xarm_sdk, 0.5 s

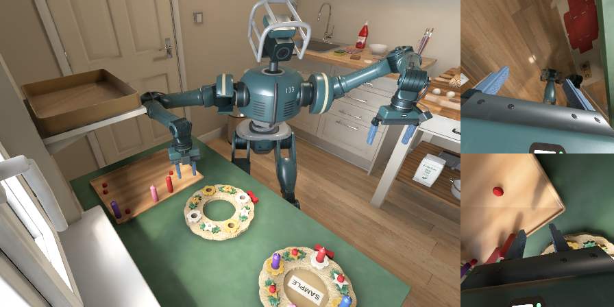R 364 -363 60, 0 0 -100, -29 96 0, 47. L 408 349 236, 0 0 -100, 0 -100 0, 110. Base. Camera 1138 -190 705, -82 0 -58, 0 100 -1
right.set_servo_cartesian([363.7, -363.4, 59.8, -180.0, 0.1, -163.1])
right.set_gripper_position(364)
left.set_servo_cartesian([407.9, 349.0, 236.4, 180.0, 0.0, 0.1])
left.set_gripper_position(850)
base.move(0.0, 0.0, 0.0)

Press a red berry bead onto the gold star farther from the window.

right.set_servo_cartesian([304.0, -439.7, 49.5, -180.0, -0.1, -163.1])
left.set_servo_cartesian([407.8, 349.0, 236.5, 180.0, 0.0, 0.1])
base.move(-0.2, 0.1, 0.0)
